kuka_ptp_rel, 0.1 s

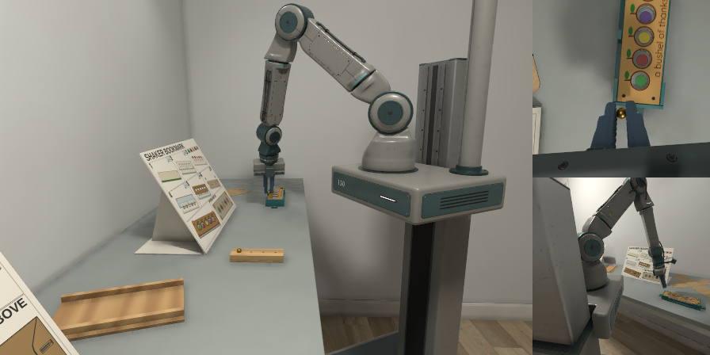R joints 41 41 -12 126 -59 8 -65, 286 -370 67, -8 -28 -96, -96 29 0, 10. Torso joints 615. Base. Camera 735 760 362, -36 -91 -20, -93 37 -3

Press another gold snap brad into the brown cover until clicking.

PTP_REL {A1 0.45, A2 0.08, A3 0.03, A4 -0.11, A5 -0.08, A6 -0.11, A7 -0.32}
GRIP(0.4)
